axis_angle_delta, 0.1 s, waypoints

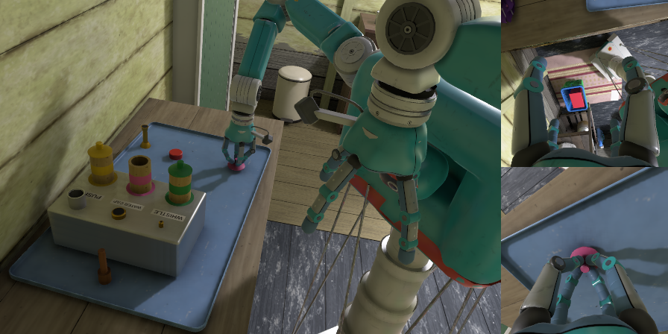R 237 -442 32, 0 0 -100, 95 -31 0, 11, tips 0 -11 123, 12 0 124, 0 14 123, -12 0 124. L 391 154 383, -1 0 -100, 0 -100 0, 126, tips 0 73 123, 73 0 123, 0 -73 123, -73 0 123. Base. Camera 701 406 679, -42 -71 -57, -89 44 12

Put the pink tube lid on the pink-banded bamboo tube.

right position: 0.1 0.1 0.7; rotation: 0.92 -0.38 0.02 0.4; gripper: 0.0; thumb: 0.0 1.2 -0.7; index: -1.7 0.0 -1.1; middle: 0.0 -1.8 -1.0; ring: 1.6 0.0 -1.1
left position: 0.0 0.0 0.0; rotation: 0.09 -0.75 0.66 0.3
base: 0.1 0.0 0.0
